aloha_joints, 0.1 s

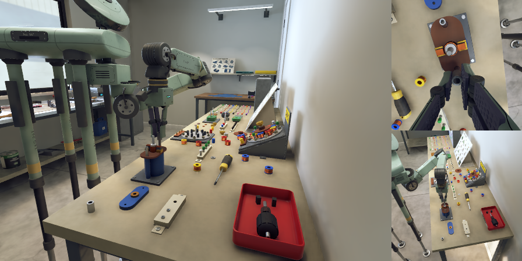R joints -13 110 65 126 59 97 5, 410 -281 135, 0 0 -100, -82 57 0, 14. Torso joints 616. Base. Camera 509 -975 331, 3 96 -26, 100 -3 1
[-0.229, 1.918, 1.138, 2.202, 1.034, 1.686, 0.092, 0.12, 0.616, 0.000, 0.000, 0.000]

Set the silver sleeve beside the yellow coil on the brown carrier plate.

[-0.229, 1.912, 1.149, 2.211, 1.045, 1.679, 0.089, 0.08, 0.616, 0.000, 0.000, 0.000]
